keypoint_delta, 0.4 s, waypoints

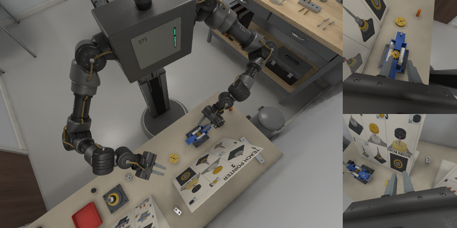R -79 789 44, 67 71 -21, -30 0 -95, 17. L 143 888 296, -51 76 -42, -63 0 77, 37. Base. Camera 1837, -4 92 39, 100 4 0

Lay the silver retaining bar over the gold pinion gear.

R500500500 L565488518532508453583507481 B500500500
